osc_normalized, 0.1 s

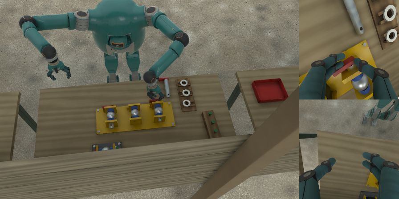R 422 -373 205, 0 0 -100, -19 98 0, 66, tips 0 -42 146, 12 41 147, -12 41 147. L 562 207 87, 4 22 -97, 49 84 21, 22, tips 0 19 146, 12 -18 147, -12 -21 148. Base. Camera 1388 30 1558, -48 8 -87, 12 99 2

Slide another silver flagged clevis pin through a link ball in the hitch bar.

[0.000, 0.000, 0.000, 0.000, 0.000, 0.000, -0.04, 0.000, 0.000, 0.000, 0.000, 0.000, 0.000, 0.000, 0.000, 0.000, 0.000, 0.003, 0.003, 0.000, 0.000, 0.000, 0.90, 0.000, 0.000, 0.000, 0.000, 0.000, 0.000, 0.000, 0.000, -0.006, 0.000, 0.000, 0.000]
